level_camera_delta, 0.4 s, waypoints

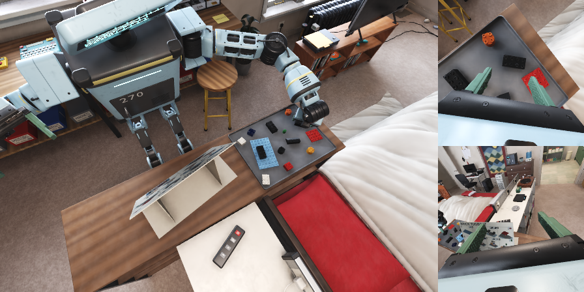R -429 406 207, 75 34 -56, -59 -2 -81, 110. L 420 813 589, 17 90 41, 92 1 -40, 79. Base. Camera 896, 1 87 48, 100 -1 0

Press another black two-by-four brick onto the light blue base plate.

R500500500 L519522521501494499500 B500500500
